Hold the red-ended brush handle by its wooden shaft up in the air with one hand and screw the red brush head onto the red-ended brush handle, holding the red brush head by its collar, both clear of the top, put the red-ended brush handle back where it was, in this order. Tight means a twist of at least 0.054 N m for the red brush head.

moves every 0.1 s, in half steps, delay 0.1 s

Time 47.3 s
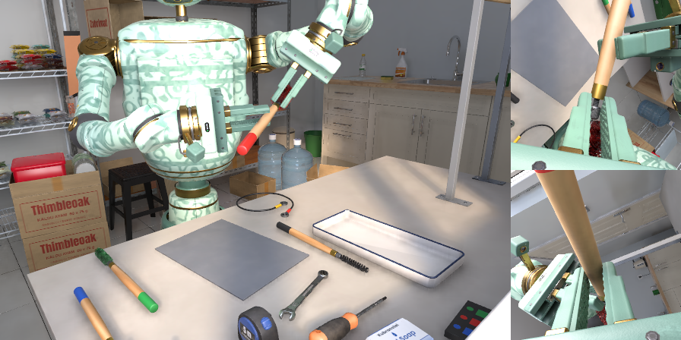C518 R507527430599494516503598521015e403543472 L511523442446584495416447514011e561484514

L496496502485512444500
L496498502485512444500
L495498504485512444500
L497500505485514444500
L497500505485514444500
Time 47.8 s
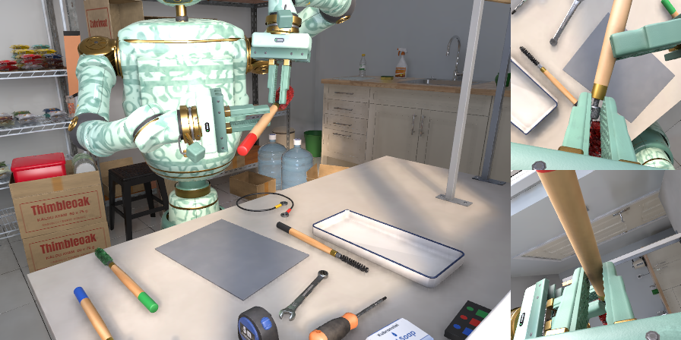C518 R507527430598494516503598521015e403543472 L510523442495598483404500528011e552470513

L495500504485512444500
L495500504485512444500
L497500505485512444500
L497500505485510447500
L497500505488508458500
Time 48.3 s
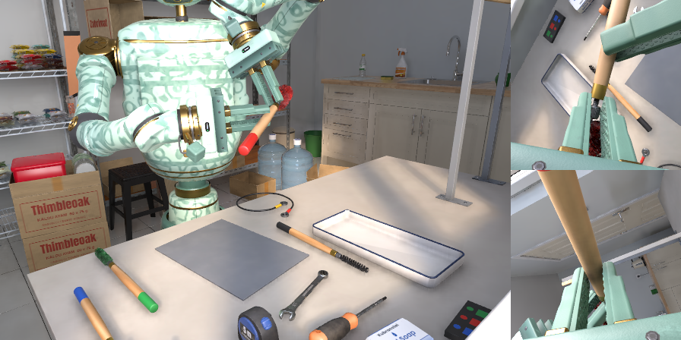C518 R507527430598494517502598521015e403542472 L510524443542584465423553535011e537458510

L498500503491506469513
L500500504496504484500
hold
hold
hold
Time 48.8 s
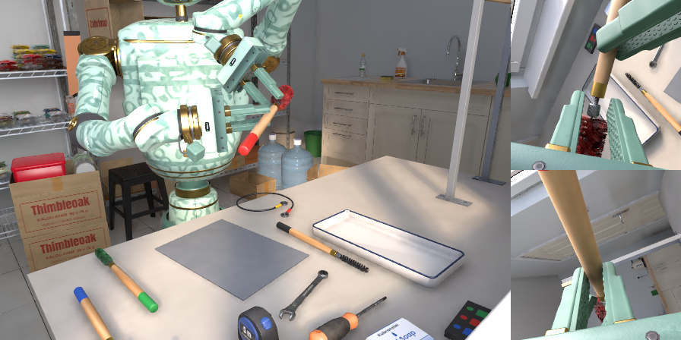C518 R507527430599495516502598520015e403542472 L510524443559568457440573534024e527454509

hold
hold
hold
L498502503
hold
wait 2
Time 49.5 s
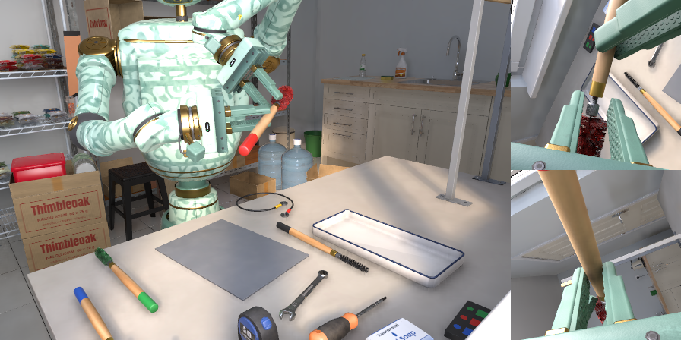C518 R507527430599495516502598520015e403542472 L509524443559569457440573534024e527454508

L499498497506496520500
L500498493514494543500
L504500493521488566500
L504500498527482586500
L503500499528480596500
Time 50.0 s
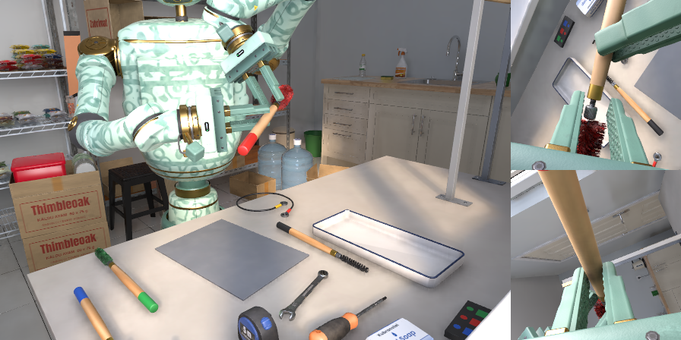C518 R507527430599494516502598521015e402542472 L509524442538586467421549536024e538459510

L503500499530478597500
L503500499530478597500
L502500501530478597500
L502500501530478597500
L502502501530478597500
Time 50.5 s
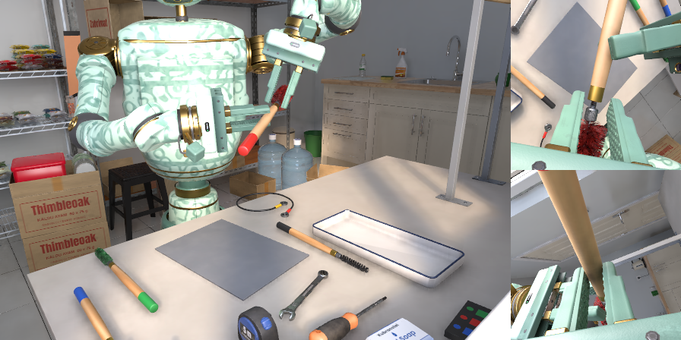C518 R507527430599495516502598521015e402542472 L510524442457590494411459519024e558481513

L502502501530478597500
L502502501529478599500
L499502502529478599500
L499502502530478597500e508606526
L499502502530478597500
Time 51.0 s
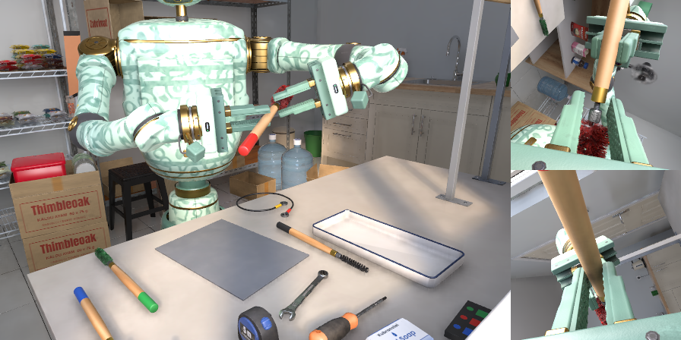C518 R507527430599495516502598521015e402542472 L511524442403523496478404486024e565509517

L496502502530478597500
L496502502530478597500
L496502502532478599500
L496502502532478599500e468600546
L496502502532478599500
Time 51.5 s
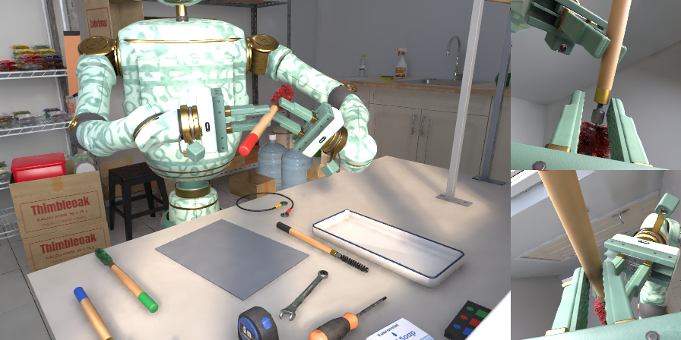C518 R507527430599495516502598521015e403542472 L510525442423443472564431465024e563537527

L496500502532478599500
L496500502530478597500
L496500502530478597500e404590531
L495500504532478599500
L495500504532478599500e364572516
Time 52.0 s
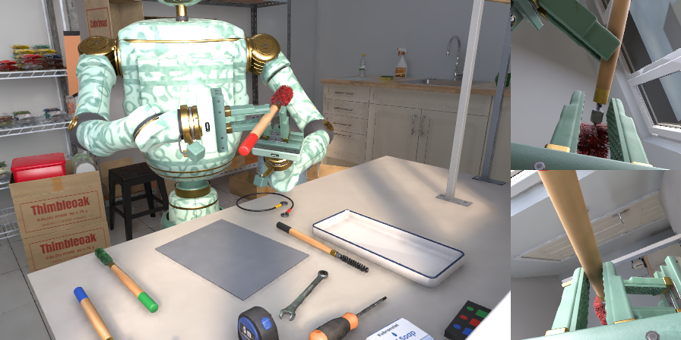C518 R507527430599494516502598521015e403542472 L510525442500418443595518474024e545562537

L495498504532478594500
L495498504525484578500
L497498505517488557500
L500498504509494531500
L501498503504498512500
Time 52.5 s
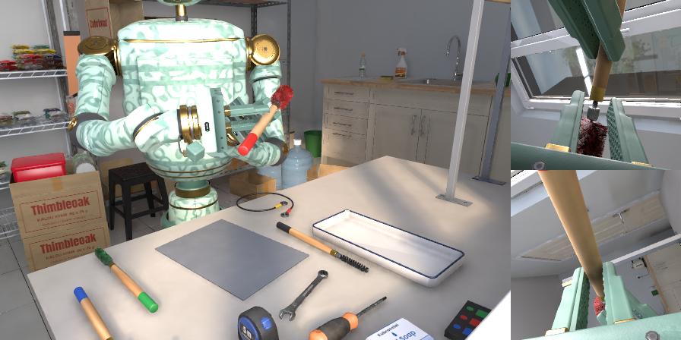C518 R507527430599494516502598521015e403542472 L510525443560458432557582500024e511575538

hold
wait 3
L500498500
L500496500
hold
hold
